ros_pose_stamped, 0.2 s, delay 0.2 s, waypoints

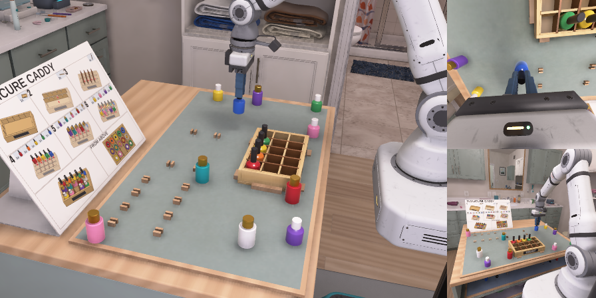R 561 -103 128, 0 0 -100, 1 100 0, 14. Base. Camera 336 1026 601, 20 -84 -50, -97 -25 4
pose: {position: {x: 0.5613, y: -0.1031, z: 0.1284}, orientation: {x: 0.003, y: 1.000, z: 0.000, w: 0.001}}
gripper: {position: 0.0139}
base: {forward: 0.0000, left: 0.0000, turn_left: 0.000}

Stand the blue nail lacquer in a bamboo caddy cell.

pose: {position: {x: 0.5206, y: -0.0708, z: 0.1444}, orientation: {x: 0.004, y: 1.000, z: -0.002, w: -0.003}}
gripper: {position: 0.0000}
